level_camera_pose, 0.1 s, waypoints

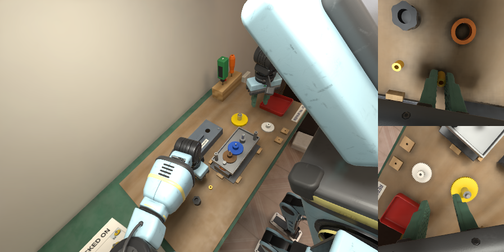R 203 542 514, 0 100 -1, -99 0 -14, 38. L -84 668 271, 0 100 0, -74 0 67, 13. Base. Camera 706, -13 78 62, 99 17 0
R551635378500600499401500486038 L479667318500600500426500567013 B500500500

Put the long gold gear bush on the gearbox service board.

R551636378500600499401500485038 L479669318500600500425500566000
